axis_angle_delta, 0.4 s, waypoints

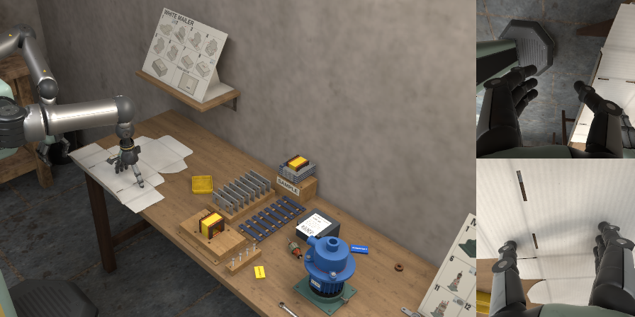R 536 -101 818, 0 0 -100, 1 100 0, 126, tips 0 -76 145, 23 74 146, 0 74 147, -23 74 147. L 320 117 906, -5 0 -100, 100 1 -5, 60, tips 0 40 145, 23 -38 146, 0 -38 146, -23 -38 146. Base. Camera -364 -1658 2160, 57 58 -58, 72 -69 2

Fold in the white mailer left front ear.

right position: -0.3 0.0 -0.9; rotation: -0.71 0.48 0.51 0.9; gripper: 11.8; thumb: 0.0 0.5 0.2; index: 0.0 -0.2 0.2; middle: 0.0 -0.3 0.0; ring: 0.0 -0.2 0.0
left position: -0.9 1.1 -5.4; rotation: 0.48 0.87 -0.11 0.6; gripper: 6.0; thumb: 0.0 0.1 0.0; index: 0.0 0.0 0.0; middle: 0.0 0.0 0.0
base: 0.0 0.0 0.0
